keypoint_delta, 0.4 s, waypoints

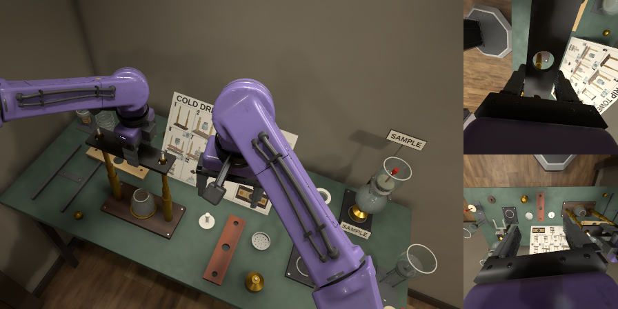R 51 525 311, 0 100 0, -98 0 19, 86. L -157 691 514, 0 100 0, 36 0 93, 57. Base. Camera 1729, 8 79 60, 99 -11 0

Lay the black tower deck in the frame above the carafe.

R500500500500501501500500501 L500607500496500490504501512
